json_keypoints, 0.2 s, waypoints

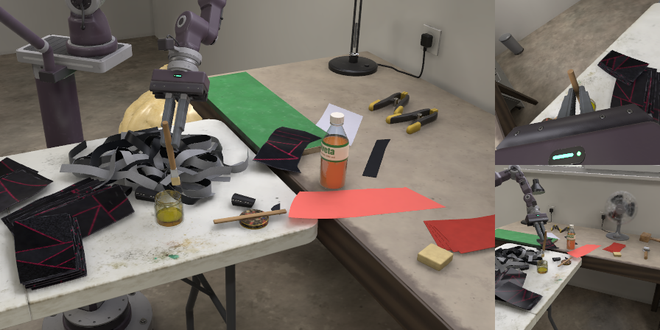R 485 -314 193, 12 -70 -70, -99 -16 -1, 11. Camera 1019 -1301 742, -31 82 -48, 94 35 0
{"arm": {"points": [470.8, -229.2, 277.3, 500.5, -311.1, 193.4, 469.9, -316.0, 193.0]}}

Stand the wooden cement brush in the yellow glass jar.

{"arm": {"points": [467.1, -211.0, 266.8, 495.6, -301.6, 192.8, 476.2, -306.5, 194.0]}}
